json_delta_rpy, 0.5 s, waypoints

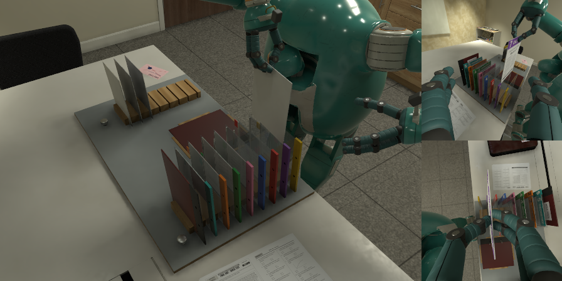R 338 80 431, 10 43 -90, 98 -19 1, 0, tips 0 -7 144, 12 6 146, -12 6 146. L 328 334 403, 40 -87 -27, -89 -44 9, 126, tips 0 75 145, 12 -74 147, -12 -74 147. Base. Camera 992 632 947, -48 -57 -67, -76 65 0

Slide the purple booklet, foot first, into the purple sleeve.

{"right": {"position": {"x": -6.5, "y": -9.5, "z": -112.6}, "rotation": {"roll": 4.0, "pitch": 0.9, "yaw": 1.8}, "thumb": {"thumb_x": 0.0, "thumb_y": 25.0, "thumb_z": -15.6}, "index": {"index_x": 0.0, "index_y": -21.6, "index_z": -12.0}, "middle": {"middle_x": 0.0, "middle_y": -19.3, "middle_z": -10.7}}, "left": {"position": {"x": 0.1, "y": 0.3, "z": -0.1}}}
